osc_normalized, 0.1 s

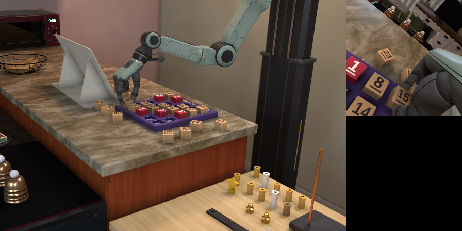R 715 -145 54, -1 -1 -100, 100 -2 -1, 18, tips 19 31 149, 20 82 150, 8 53 77, -13 51 69. Base. Camera 1623 1278 585, -59 -73 -33, -78 62 4

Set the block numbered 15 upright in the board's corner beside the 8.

[0.000, 0.000, -0.008, 0.000, 0.000, 0.000, 0.96, 0.000, 0.000, 0.000, 0.000, 0.000, 0.000, 0.000, 0.000, 0.000, 0.000, 0.000, 0.000, 0.000, 0.000, 0.000]
